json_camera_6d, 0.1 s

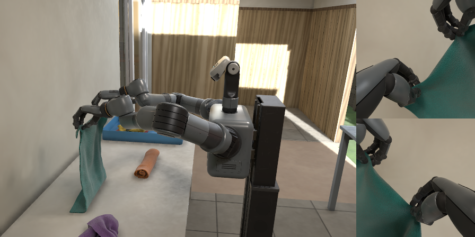R -371 -32 1441, -55 78 30, -83 -45 -33, 0, tips 17 43 121, 25 60 125, 6 57 125, -13 51 121. L -392 34 1279, -54 78 30, 77 61 -19, 1, tips 18 -44 121, 25 -61 124, 6 -62 125, -13 -55 121. Base. Camera 1605, 3 -95 -30
{"right": {"position": [-0.371, -0.032, 1.441], "rotation": [0.122, 0.433, -0.893, -0.828, -0.452, -0.333], "gripper": 0.000, "thumb": [0.017, 0.043, 0.121], "index": [0.025, 0.060, 0.125], "middle": [0.006, 0.057, 0.125], "ring": [-0.013, 0.051, 0.121]}, "left": {"position": [-0.392, 0.034, 1.279], "rotation": [0.330, -0.135, 0.934, 0.773, 0.607, -0.186], "gripper": 0.001, "thumb": [0.018, -0.044, 0.121], "index": [0.025, -0.061, 0.124], "middle": [0.006, -0.062, 0.125], "ring": [-0.013, -0.055, 0.121]}, "base": [0.000, 0.000, 0.000]}

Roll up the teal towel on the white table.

{"right": {"position": [-0.390, -0.053, 1.438], "rotation": [0.117, 0.441, -0.890, -0.809, -0.477, -0.343], "gripper": 0.000, "thumb": [0.021, 0.069, 0.107], "index": [0.023, 0.038, 0.116], "middle": [0.006, 0.047, 0.120], "ring": [-0.013, 0.052, 0.121]}, "left": {"position": [-0.410, 0.014, 1.273], "rotation": [0.318, -0.129, 0.939, 0.760, 0.628, -0.171], "gripper": 0.000, "thumb": [0.021, -0.068, 0.108], "index": [0.023, -0.042, 0.116], "middle": [0.006, -0.051, 0.120], "ring": [-0.013, -0.055, 0.121]}, "base": [0.000, 0.000, 0.000]}
